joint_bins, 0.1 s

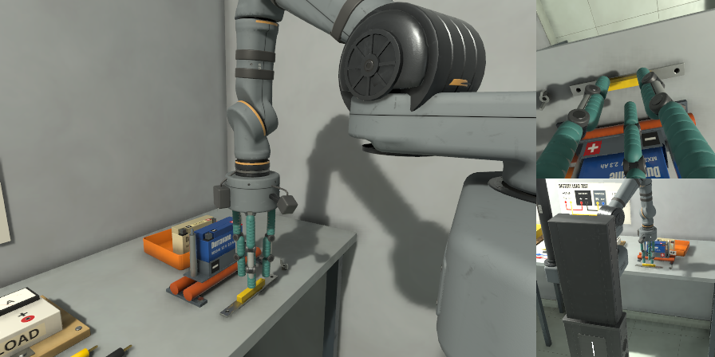R joints -1 24 47 127 -2 8 -55, 487 -108 851, -1 0 -100, -50 86 0, 40. Torso joints 826. Base. Camera 149 357 1167, 54 -82 -21, -84 -55 1

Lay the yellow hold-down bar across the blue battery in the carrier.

128 129 133 127 129 124 129 80 128 128 128 128
